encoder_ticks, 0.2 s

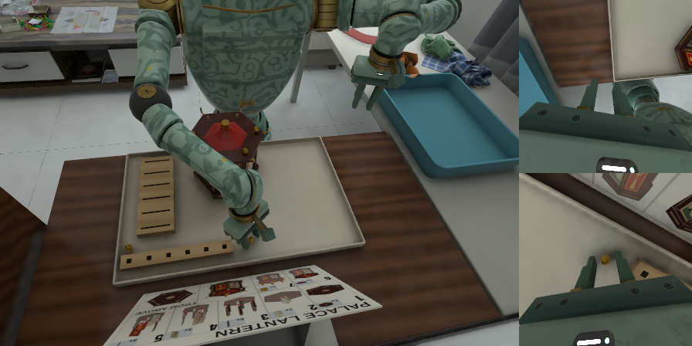R joints 94 11 -91 54 -122 85 -20, 669 -78 26, 13 12 -98, 62 -78 -1, 34. L joints 126 58 -92 119 151 -123 84, 438 255 248, 0 0 -100, -35 -94 -1, 27. Torso joints 215. Base. Camera 954 -164 721, -57 17 -80, 20 98 7
3112,2178,1014,2662,665,3014,1822,34,3483,2712,1001,3408,3765,650,3009,27,215,0,0,2048

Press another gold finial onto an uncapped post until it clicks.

3109,2179,1014,2663,663,3010,1824,34,3483,2712,1001,3407,3765,650,3009,27,215,0,0,2048
